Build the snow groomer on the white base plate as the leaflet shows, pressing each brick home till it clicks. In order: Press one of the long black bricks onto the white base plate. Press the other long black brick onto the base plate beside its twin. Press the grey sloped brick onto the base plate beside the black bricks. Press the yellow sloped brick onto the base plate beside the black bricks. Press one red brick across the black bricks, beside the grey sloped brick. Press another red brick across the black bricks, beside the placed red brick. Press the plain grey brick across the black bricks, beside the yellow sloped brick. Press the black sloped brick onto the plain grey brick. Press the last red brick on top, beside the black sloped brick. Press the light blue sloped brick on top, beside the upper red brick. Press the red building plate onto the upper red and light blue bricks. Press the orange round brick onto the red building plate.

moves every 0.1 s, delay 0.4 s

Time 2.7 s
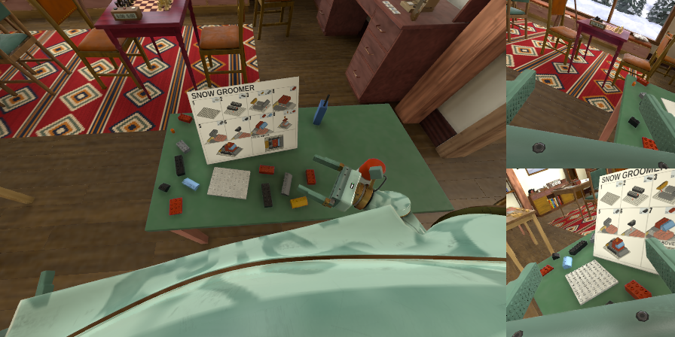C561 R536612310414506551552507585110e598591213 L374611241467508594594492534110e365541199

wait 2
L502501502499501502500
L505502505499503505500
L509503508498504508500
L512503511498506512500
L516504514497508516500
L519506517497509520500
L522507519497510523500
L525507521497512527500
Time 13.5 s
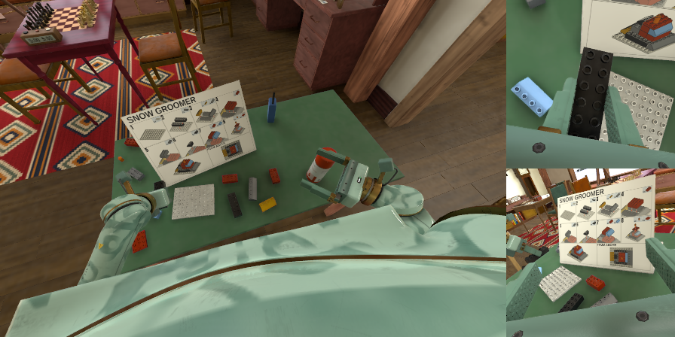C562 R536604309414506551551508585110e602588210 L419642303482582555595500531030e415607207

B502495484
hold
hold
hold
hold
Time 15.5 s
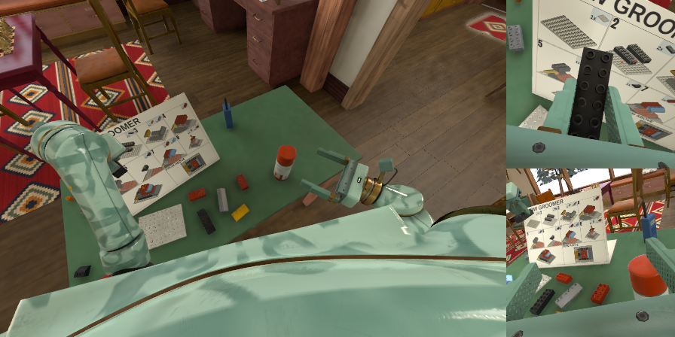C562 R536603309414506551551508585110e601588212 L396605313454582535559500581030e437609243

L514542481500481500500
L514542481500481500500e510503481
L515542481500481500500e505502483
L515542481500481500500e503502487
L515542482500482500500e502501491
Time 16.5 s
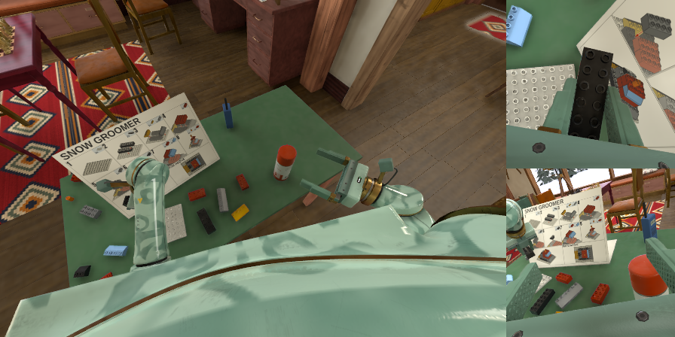C561 R536603309414506551551508585110e601588212 L403641296442581498496500600030e445612228

L501506498
L500500500
hold
L500500500
L500504499500499500500
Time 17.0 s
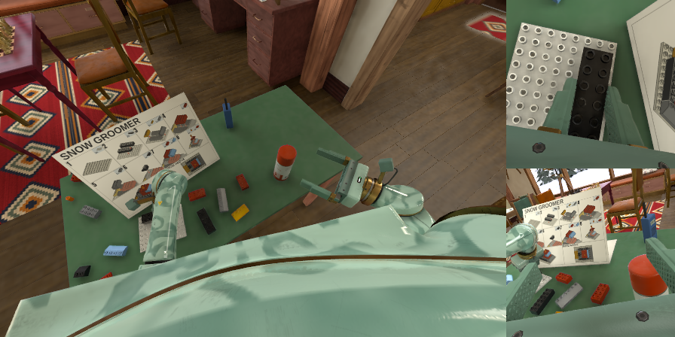C561 R536603309414506551551508585110e601588212 L409661289445581480467500594030e445612228

L500508497
L500507498
L500505499501500500500
L501506500
L501507500
L500504500
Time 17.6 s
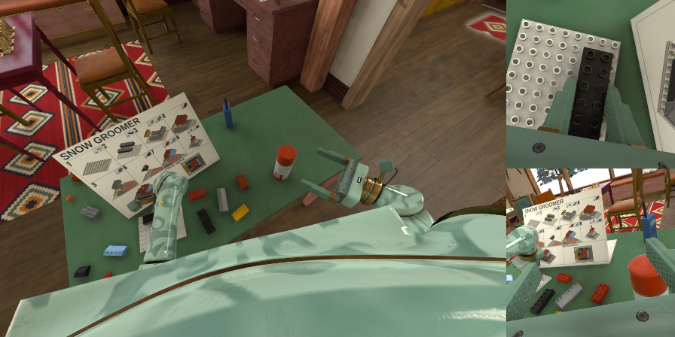C561 R536603309414506551551508585110e601588212 L409663288445581479465500594030e445612228

hold
hold
L500500500
L500498500500500500500
hold
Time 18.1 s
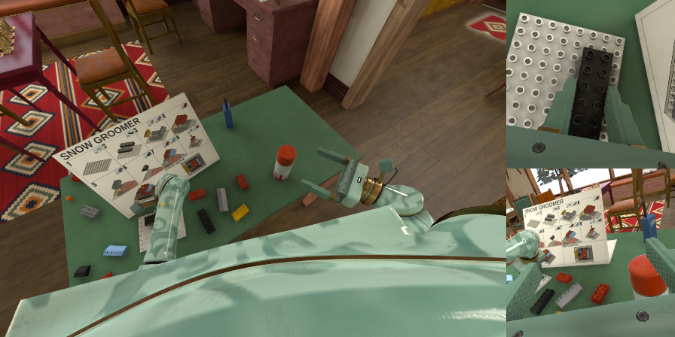C561 R536603309414506551551508585110e601588212 L409666288445581480465499594030e444612228

L499500500
L499502500
L500502500
L500501500
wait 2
L500504500500500499500
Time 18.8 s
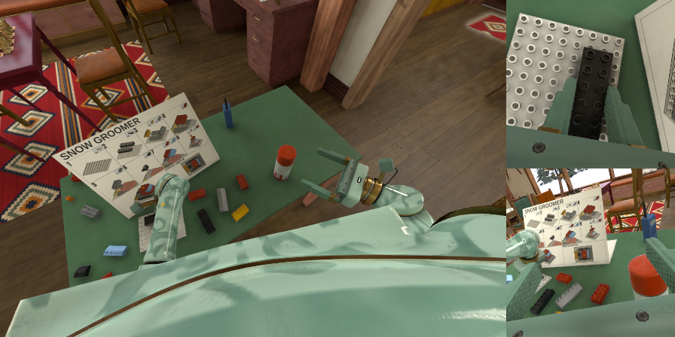C561 R536603309414506551551508585110e601588212 L409666288445581480465499594030e443612228

L500508500
L499512500501499498500
L499516500
L499518499501500498500
L499518499501500499500
L499517499501500497500
L499517499500500495500
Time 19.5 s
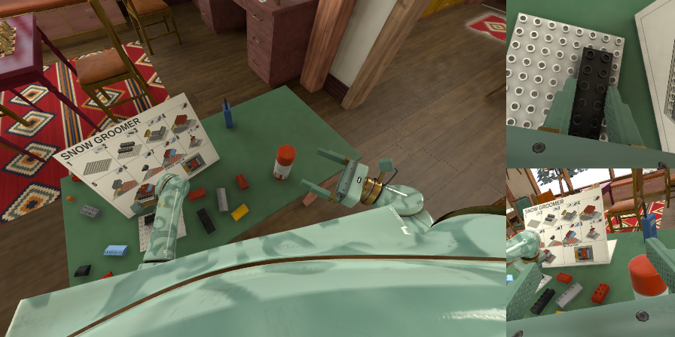C561 R536603310414506551551508585110e601588213 L408666289445581480465499594030e443612229

L499515499
L500512499500500497500
L500507499500500498500
L500502499
L500501499500500499500
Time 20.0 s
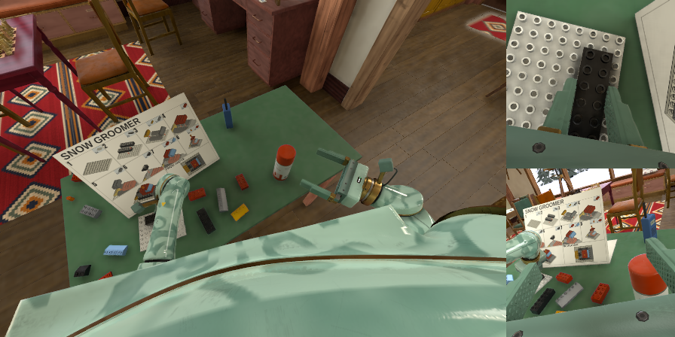C561 R536603310414506551551508585110e601588213 L408667289444581480465499593030e442612229

L500500499
hold
hold
L500501500500500499528
hold
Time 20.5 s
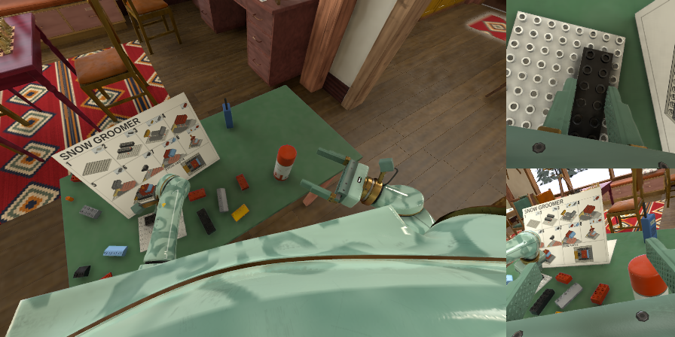C562 R536603309414506551551508585110e602588212 L409666288444581480464499593030e444612228

hold
hold
L500497500
L501486500500502500500
L502476500500505501500
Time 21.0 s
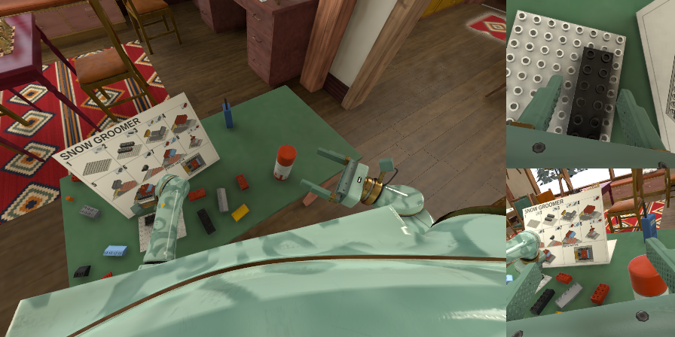C561 R536603309414506551551508585110e602588212 L409667288445581480465499594058e443612228

L508477500500511501500
L515484500500517500500
L519491500500519500500
L521494500500520500500
L522496500500520500500e487500483
L522497500500520500500e485499485
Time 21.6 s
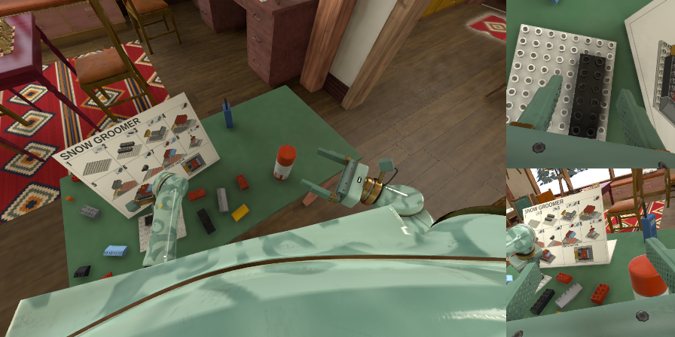C562 R536603309414506551551508585110e601588212 L410659288443581485472499596058e445612225

L522499500500519500500e485499487
L523499499500519500500
L523499500500519500500
L523499500500520500500
L523500500500520500500
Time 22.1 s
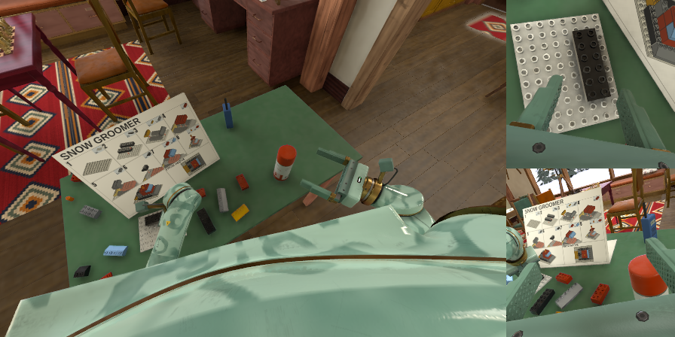C561 R536603309414506551551508585110e601588212 L421656288442581506508499600058e440613215

L524500499500520500500
L524500500499519500500
L524501500499519500500
L524502500500520500500
L524504499500520500500
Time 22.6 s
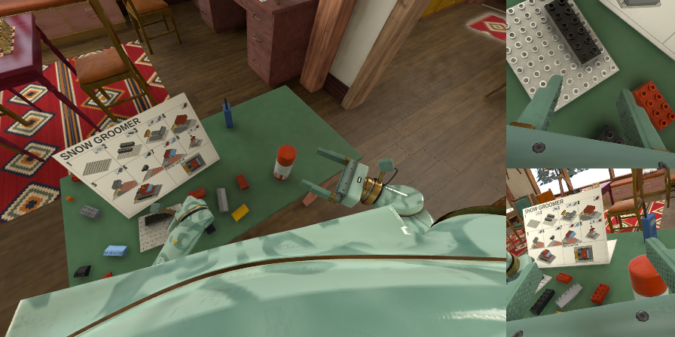C561 R536603309414506551551508585110e601588212 L434655288447581526543499590058e432612210

L523507499500520500500
L521509500500518499500
L512506500500512499500
hold
hold
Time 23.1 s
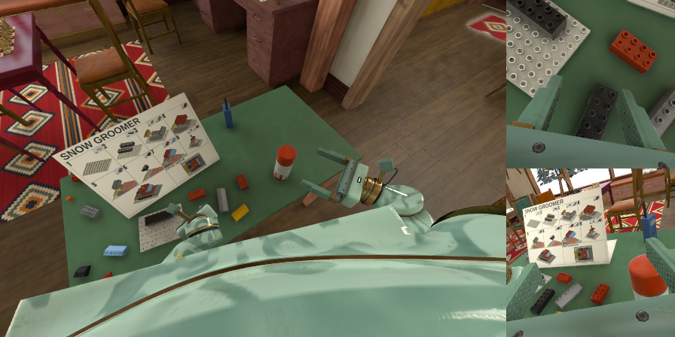C561 R536603309414506551551508585110e601588212 L447657288459581542572500569058e424610210

L503508498
L504517497500499500500
L503519497
L501516499
L501512500
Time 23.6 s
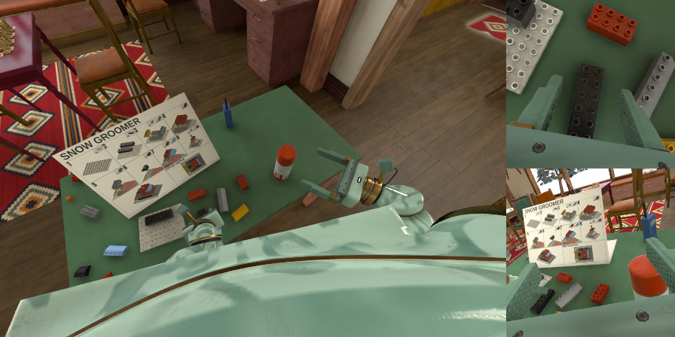C561 R536603309414506551551508585110e601588212 L452659287468582548583500555058e419609211

L500509500
hold
hold
hold
L500500500500500500460
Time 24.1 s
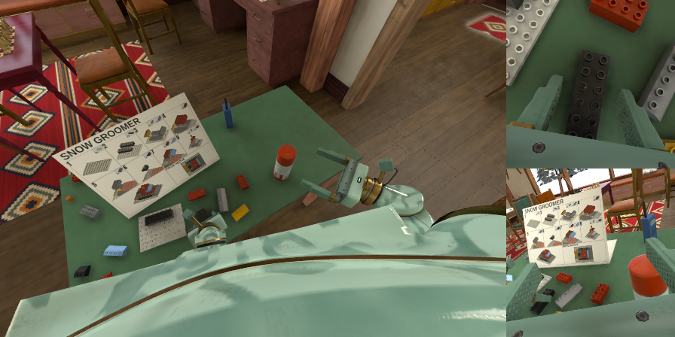C561 R536603309414506551551508585110e602588212 L454667287467581548583500556058e420610212

L500500500500500500460
L501500500500500500460
L500499500500500500490
L500492500500499500490
L499479500500497500490
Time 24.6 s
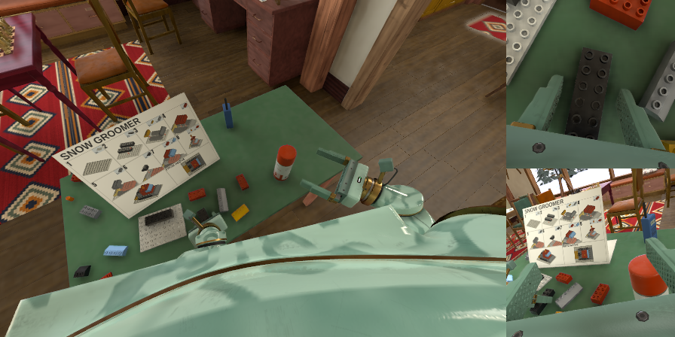C561 R536603309414506551551508585110e601588212 L453669286467582548583500556057e420610213

L496468503500493500500
L491461509500487500500
L487458516500483500500
L484459520500481500500e534506512
L481462522500481501500
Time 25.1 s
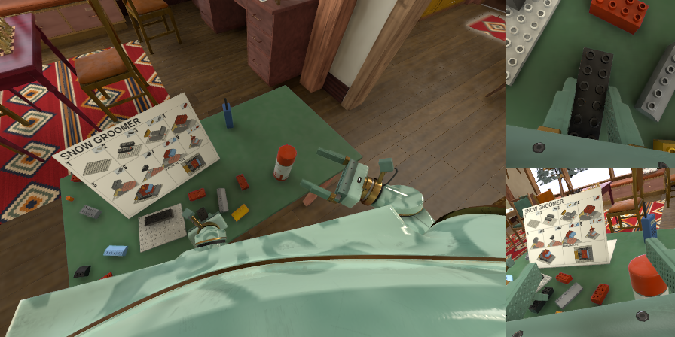C561 R536603309414506551551508585110e602588212 L454666287467582548582500557030e421610212

L478463524500482501500
L476465523500482500500
L474467522500481500500e527498532
L469471518500481501500e514496534
L463476513500482501500e503496530
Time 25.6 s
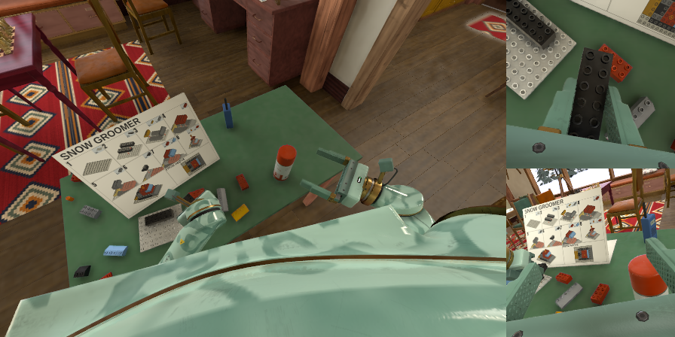C561 R536603309414506551551508585110e601588212 L448646294457582538565499576030e436613215

L462487499500482500500e499498515
L465503481500482500500e498501495
L472518468501482501500
L480526463500482501500
L486530462500481500500
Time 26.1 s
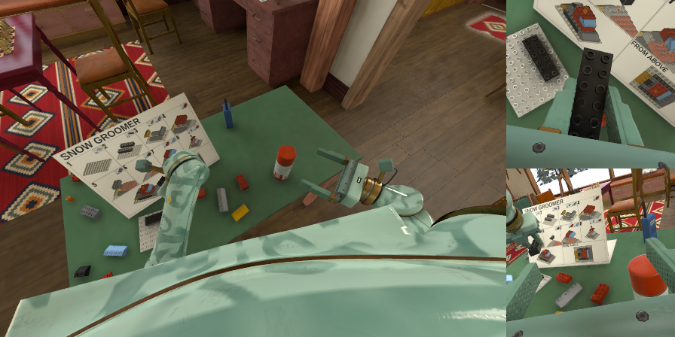C562 R536604309414506551551508585110e601588212 L431628305445582519533500594030e446612230

L490532462500481500500
L493534464500482500500
L495536465499482500500
L496537471499483500500
L497535479500485500500
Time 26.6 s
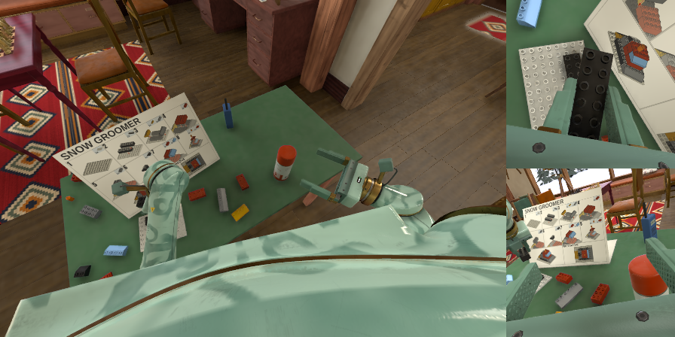C561 R536604309414506551551508585110e601588212 L418637291442582501500499600030e446612221

L498525488500489500500
L500512494
hold
hold
hold
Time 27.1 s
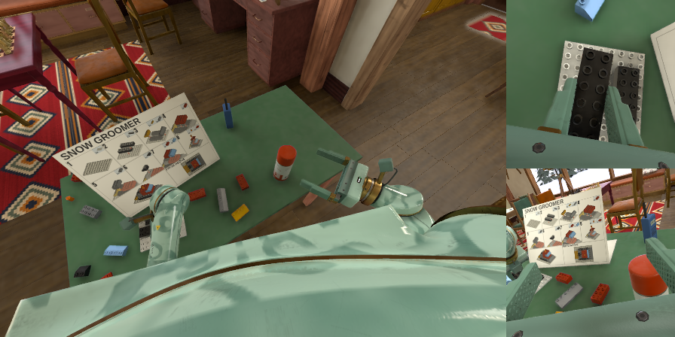C561 R536604309414506551551508585110e601588212 L414656274444581483469499595030e448612212

hold
L500506501
L500513501500499500500
L500514501
L500511500500500500500
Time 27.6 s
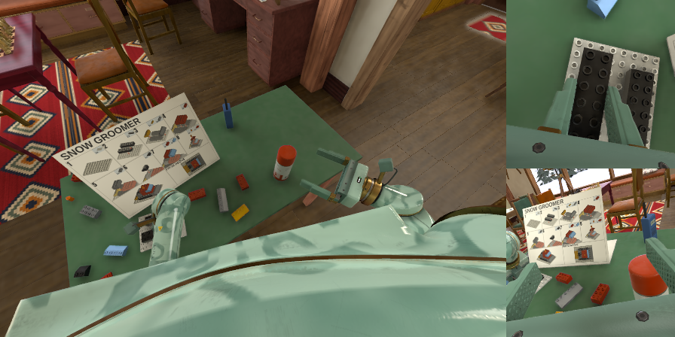C561 R536604309414506551551508585110e601588212 L414659273445581480465499594030e448612212

L500508500
L500507500
hold
L500501500
hold
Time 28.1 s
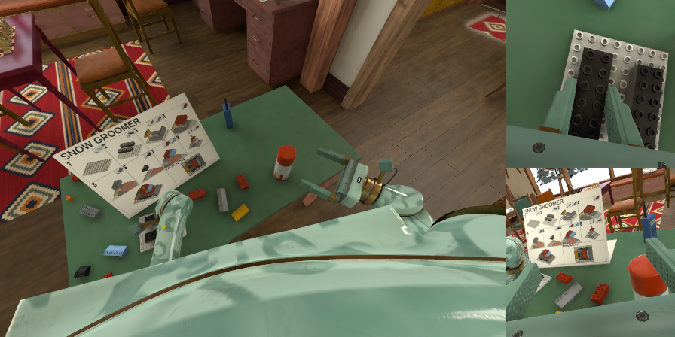C561 R536604309414506551551508585110e601588212 L414664273445581479464499593030e447612213

hold
L500504500e495501500
L500508500501500499500
L499512500501500498500
L499516500
L499518499
L499517499
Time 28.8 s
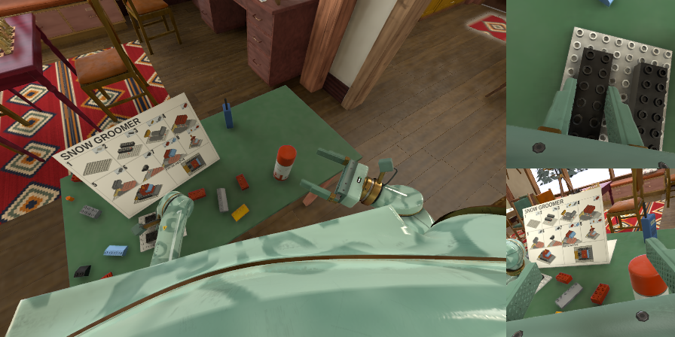C561 R536603309414506551551508585110e601588212 L414666273445581480464499593030e445612213

L499517499501500496500
L499517499501500495500
L499515499
L499512499501500497500
L500506499501500498500
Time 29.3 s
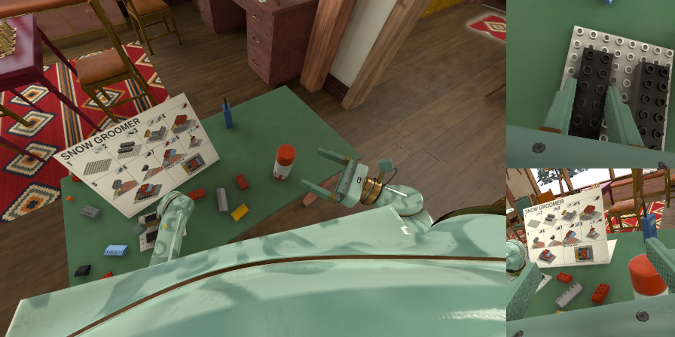C561 R536604310414506551551508585110e601588213 L413667274445581479464499593030e444612215

L500501499
L500500499
L500500499501500499500
hold
hold
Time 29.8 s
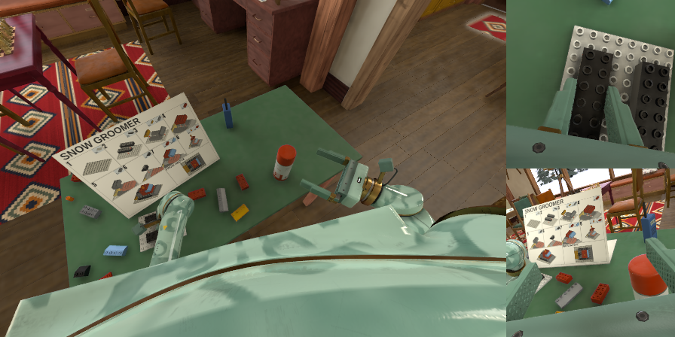C561 R536603309414506551551508585110e601588212 L414666274445581479464499593030e445612214

L500501500500499499518
hold
hold
hold
R497500500500499499500 L500497500
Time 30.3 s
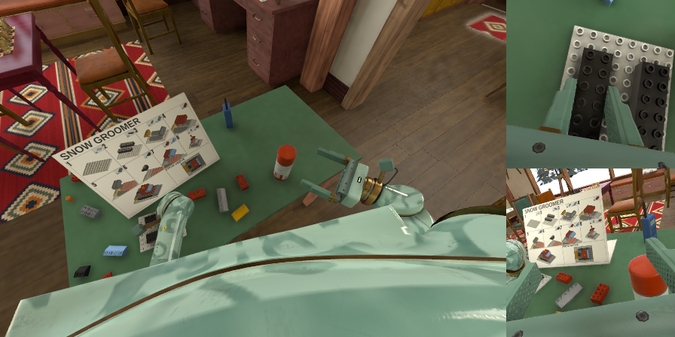C561 R536603309414506551551508585110e601588212 L414666273445581480464499593030e445612213

R485502499498496496500 L500485500500501501500
R471504499496493493500 L498472500
R460508498495490490500 L487464498500500501500
R454512497495487487500e520504551 L475461496499500502500
R453514497496487486500 L463466494
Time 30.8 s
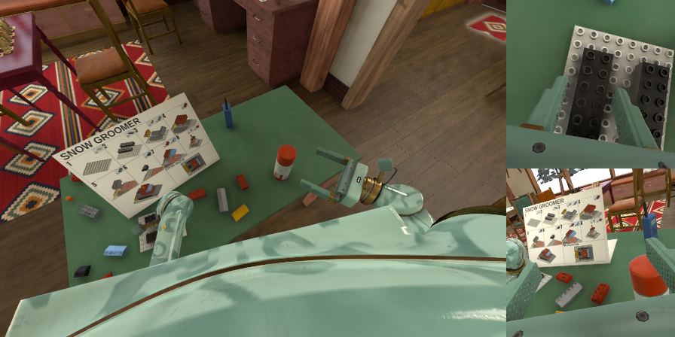C561 R536603309414507551551507586110e602588212 L414666273446581479463499593048e445612213

R454517497496487486500 L455473493498500502500
R455520497496487486500 L450480492498500502500e473502501
R456522497497487485500 L449484492499500502500e468501500
R457524497498487485500 L448488492499500503500e466499498
R459526497498487485500 L448491492e466496498
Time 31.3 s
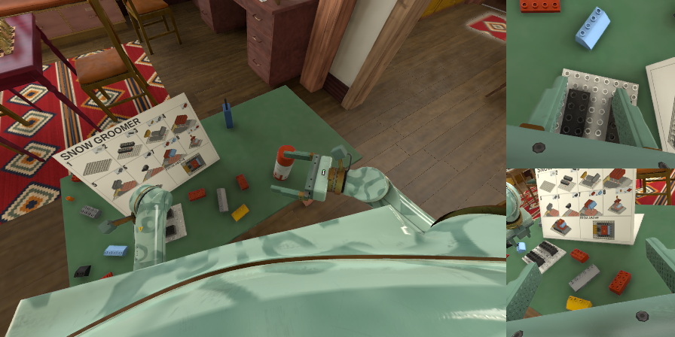C562 R513609308409529531534505594110e610591233 L403648272444580480464499593048e446612212

R461529497499487485500 L455499493499500502500e468495496
R462531497500486485500 L465505494e473495495
R465534498500486485500 L481505497500500501500e484497496
R469536498501487485500 L493501499e494498498
R473539498502487486500 Le499500500
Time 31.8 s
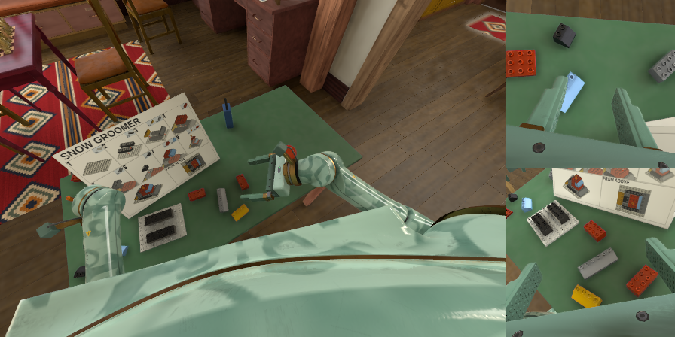C561 R491622306415552509512503599110e598601257 L376641268441577478464500593048e431612212

R478541497503487486500
R484541498503488487500
R491535499503490489500
R496521499502494493500
R499507499
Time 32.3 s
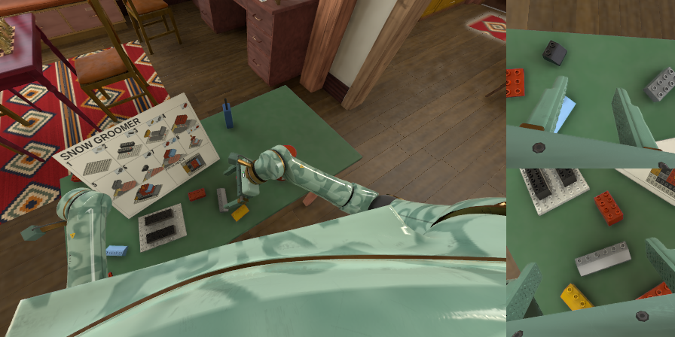C561 R474642305432573491488501599110e578604276 L369642266440577477464500593048e423610211

R500500500
hold
R499502500
R494511502e490503495
R490521504
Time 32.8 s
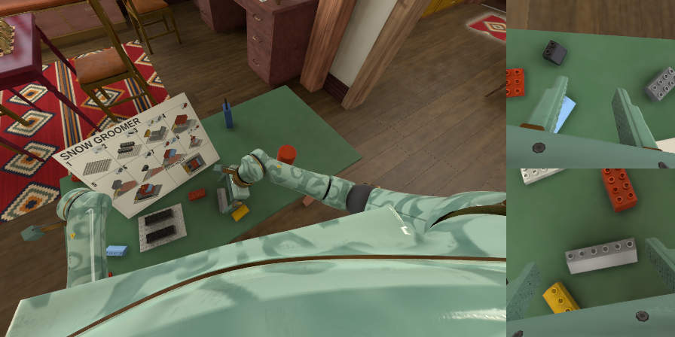C561 R470654305444582486476500597110e567604283 L369642266440577477464500593048e423610211

R492522504
R497518502500501500500
R500515500
R501514499
R501510499
R500507500
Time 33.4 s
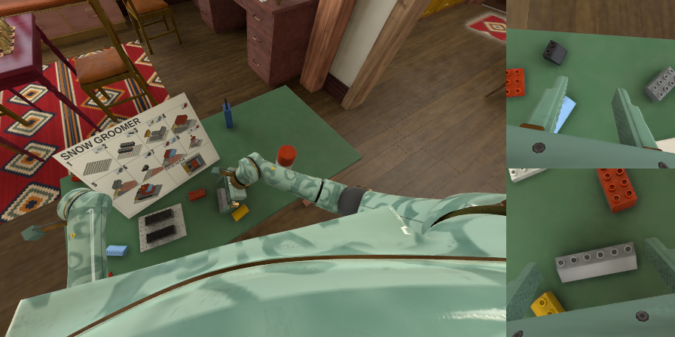C561 R467661306444582486477500597110e562605282 L369642266440577477464500593048e423610211

hold
hold
hold
R501500500500500500460
R500500500500500500460
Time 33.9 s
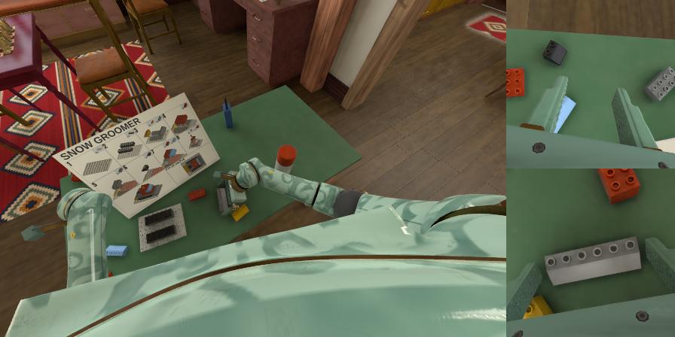C562 R467667306443581487477500597110e560606280 L369642266440577477464500593048e423610211

R500500500500500500460
R500500499500500500490
R499492499500499500490
R498479498500499500490
R487471494500498501500
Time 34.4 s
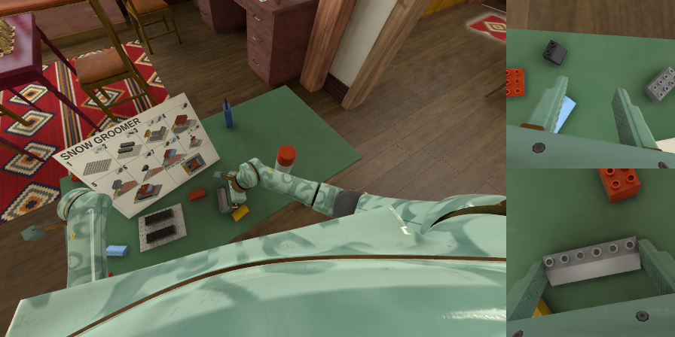C561 R467668306443581487477500597094e560606280 L369642266440577477464500593048e423610211

R470473485500497501500e484495511
R456479479500496500500e471492515
R452486476500496500500e463490514
R451492475500496500500e459489511
R451495474500495500500e455489505
